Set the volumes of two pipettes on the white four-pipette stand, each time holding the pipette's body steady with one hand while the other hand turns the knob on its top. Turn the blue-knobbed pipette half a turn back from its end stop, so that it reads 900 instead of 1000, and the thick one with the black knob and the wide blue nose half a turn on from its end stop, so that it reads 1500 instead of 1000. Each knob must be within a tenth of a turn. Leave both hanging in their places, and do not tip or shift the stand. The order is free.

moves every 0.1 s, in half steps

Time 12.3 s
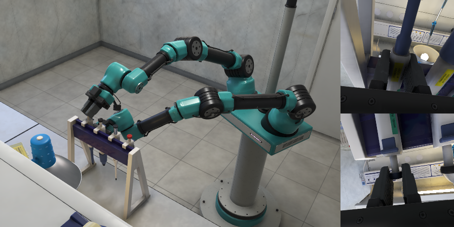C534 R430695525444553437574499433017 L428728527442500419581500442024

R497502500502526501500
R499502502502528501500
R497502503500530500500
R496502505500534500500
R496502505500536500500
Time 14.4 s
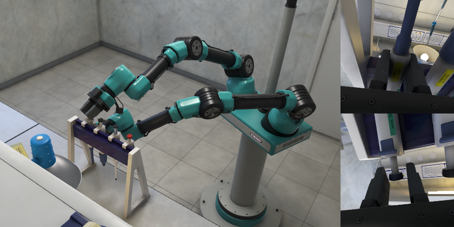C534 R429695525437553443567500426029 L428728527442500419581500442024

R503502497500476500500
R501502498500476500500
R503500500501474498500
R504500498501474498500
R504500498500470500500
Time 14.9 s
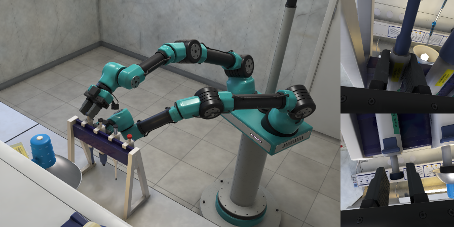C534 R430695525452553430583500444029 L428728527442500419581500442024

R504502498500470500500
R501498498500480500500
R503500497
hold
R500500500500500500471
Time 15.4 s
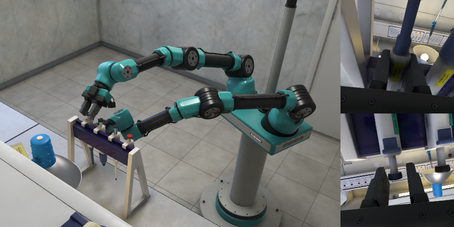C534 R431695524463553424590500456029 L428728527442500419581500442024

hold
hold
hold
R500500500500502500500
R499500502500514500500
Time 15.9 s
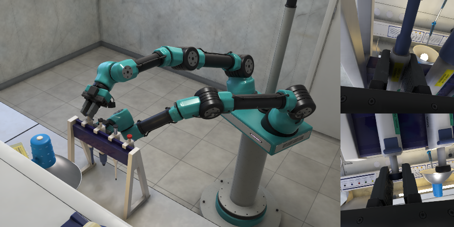C534 R430695524463553424590500456018 L428728527442500419581501442024

R497500503500526500500
R497500503500530500500
R497500503500528500500
R499500502500526500500
R499500502500524500500
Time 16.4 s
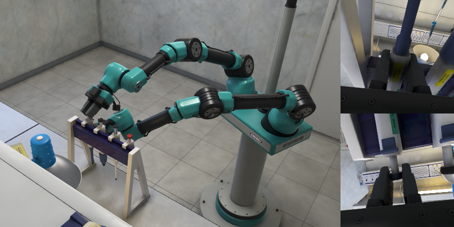C534 R430695525445553435576500435018 L428728527442500419581501442024

R499502502500526500500
R499502502500528500500
R499502502501530498500
R497502503501532498500
R497502503500534500500 L500500500
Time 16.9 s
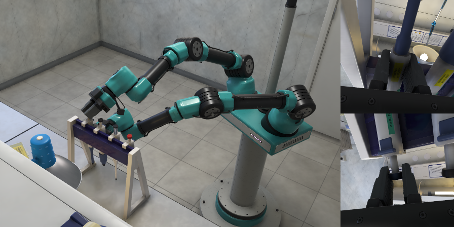C534 R429695525430553453555500417018 L429728527442500418582501442024

R499500504500536500500
R499502504500534500500
R497502503500530500511
R499502502500518500500
hold
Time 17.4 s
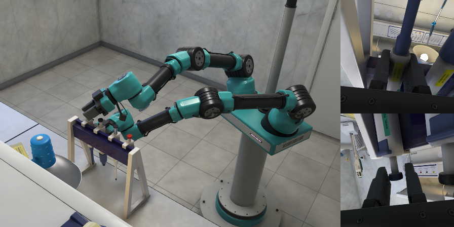C534 R429695526419553473531500405029 L429728527442500418582500442024

R499498502
R500500500500498500500
R500500500500486500500
R500500497500474500500
R501500498500468500500
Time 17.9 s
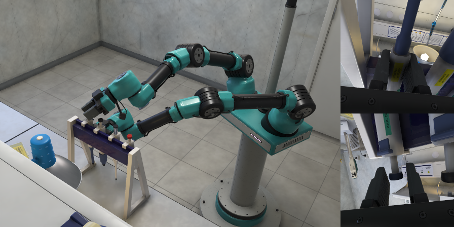C534 R429695526422553466540500408029 L429728527442500419581500442024

R503500497500464500500
R501498498501464498500
R503502497501466498500
R501500498500470500500
R501500498500472500500
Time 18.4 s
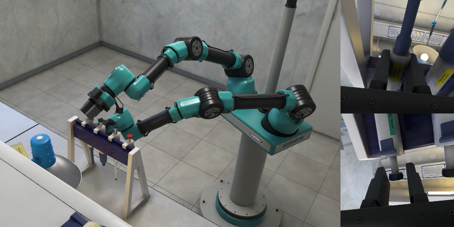C534 R429695525437553443567500426029 L429728527442500419581500442024

R501500498500474500500
R504500498500476500500
R503500500500476500500
R503500497500474500500
R503502497501470498500
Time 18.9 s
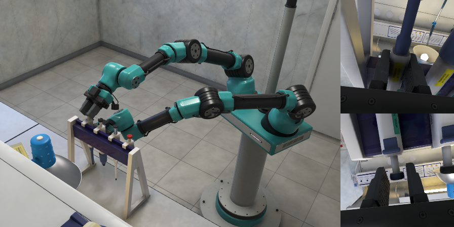C534 R430695525452553430583500444029 L429728527442500419581500442024

R505500497500470500500
R503498500500480500500
hold
hold
R500500500500500500471
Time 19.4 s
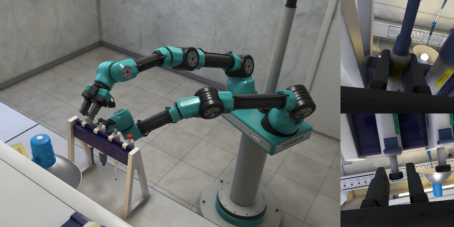C534 R430695524463553424590500456029 L429728527442500419581500442024

hold
hold
hold
R500500500500502500500
R499502502500514500500
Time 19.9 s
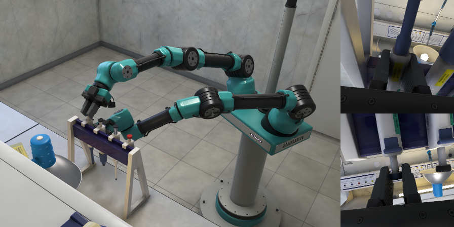C534 R430695524463553424590500456017 L429728527442500419581500442024

R499502502500526500500
R497502503500530500500
R496502502500528500500
R497500500500526500500
R499500502500526500500
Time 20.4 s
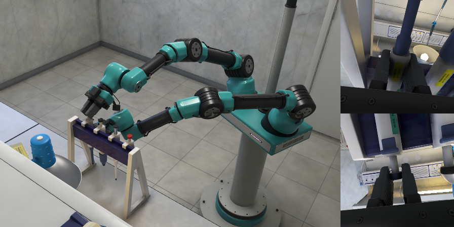C534 R430695525445553436576500435017 L429728527442500419581501442024

R499502502500526500500
R499502502500526500500
R497502503501530498500
R497502503501534498500
R497502503500536500500
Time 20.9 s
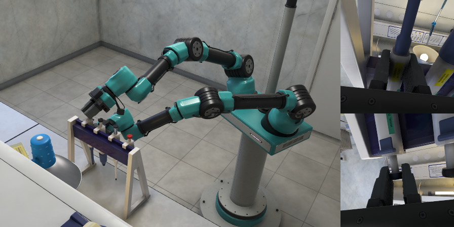C534 R429695525429553453555500417017 L429728527442500418582501442024

R499502504500536500500
R499502504500534500500
R499502502500528500500
R499502502500518500500
hold
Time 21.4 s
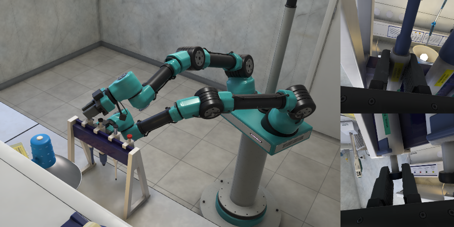C534 R429695526419553473531500405017 L429728527442500418582501442024

hold
R499502502500500500517
hold
hold
hold
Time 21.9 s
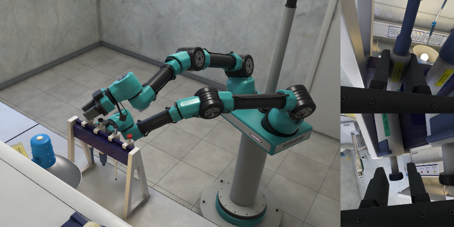C534 R429695526419553473531499405034 L429728527442500419581500442024

R503496500501500498500 L500500500500500500516
R516484503503500497500
R535472505502500494500 L503500503
R553464502501500493500 L512500517
R568466494502498491500 L523500535500500500516
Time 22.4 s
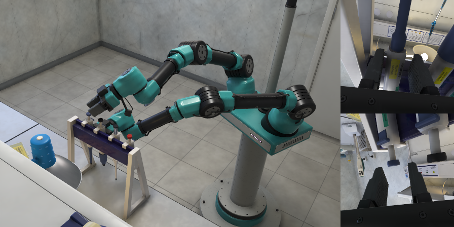C534 R436690527421556474531499405034 L430728529442500419581500442040

R573476488504498493500 L540498552
R570486478504498493500 L556500557
R558496478502498494500 L571500530
R543502479501498496500 L581500500
R523504488 L573498480
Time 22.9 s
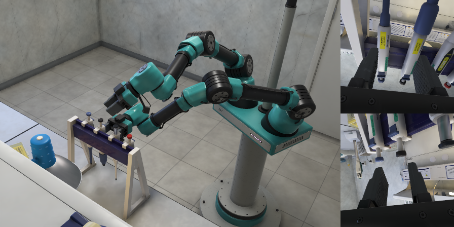C534 R452686522425561474533500405034 L444728538442500419581500442056

R508502496 L553500477
L528500485
hold
hold
L500500497
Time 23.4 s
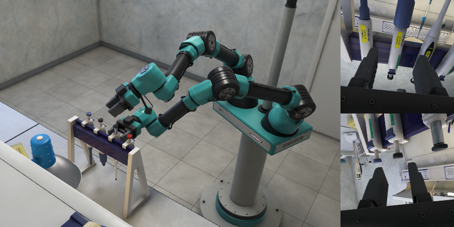C534 R454687521425561474533500406034 L453728535442500419581500442056

hold
hold
R496502499 L490500484500500500484
R491506495 L480500468
R487510494500500503500 L473502454
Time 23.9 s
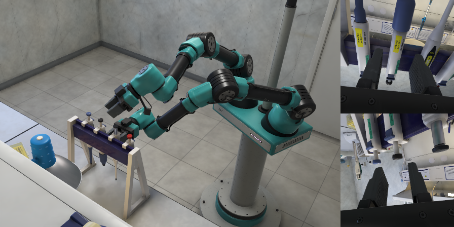C534 R453687521425561474533500406034 L451728530442500418582500442040

R485510493499500504500 L468502450
R482512493499500504500 L467500449
R484510492499500504500 L470500457
R488508493497500503500 L477500468
R491506495497500503500 L484500479
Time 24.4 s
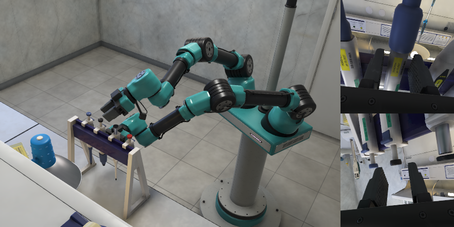C534 R449690519423558473533500406034 L443728519442500418582500442040

L492498488
L498500496
hold
L500500500500500500460
hold
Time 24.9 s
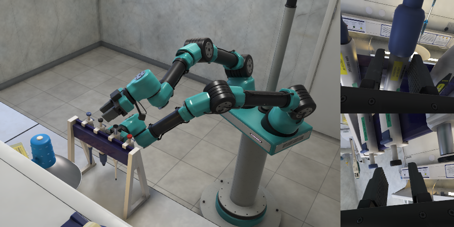C534 R448690519423557473533500406034 L442728518442500418582500442034

hold
hold
hold
hold
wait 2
R493506496
